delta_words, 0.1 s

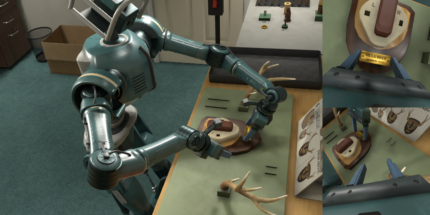R 112 950 1005, 53 73 44, 64 0 -77, 60. L 246 1053 1217, -45 88 13, 27 -1 96, 87. Base. Camera 1118, -6 60 80, 100 10 0

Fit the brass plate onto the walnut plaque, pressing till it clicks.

L down 5 tipaway 0 close 9 B500500500
